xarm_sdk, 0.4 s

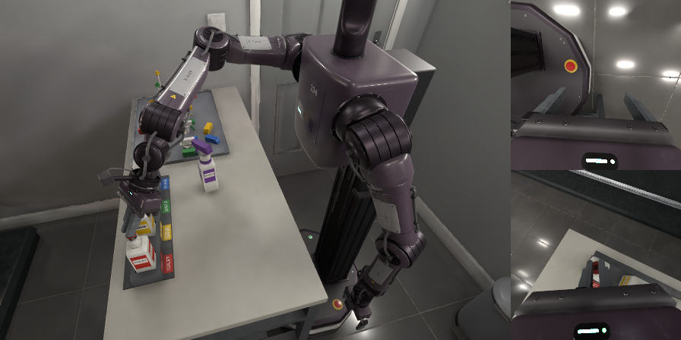R 627 162 1045, 46 33 -82, 57 -82 -1, 10. L -58 281 445, -1 0 -100, 0 100 0, 110. Base. Camera 402 613 1625, -14 -71 -69, -98 20 0
right.set_servo_cartesian([627.3, 162.3, 1044.8, -179.2, -34.5, 34.2])
right.set_gripper_position(75)
left.set_servo_cartesian([-58.4, 281.0, 444.9, -179.8, -0.7, 180.0])
left.set_gripper_position(850)
base.move(0.0, 0.0, 0.0)

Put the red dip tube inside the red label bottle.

right.set_servo_cartesian([626.8, 162.7, 1033.7, -179.2, -34.5, 34.2])
right.set_gripper_position(1)
left.set_servo_cartesian([-58.5, 280.9, 444.8, -179.8, -0.8, 180.0])
base.move(0.0, -0.2, 0.0)
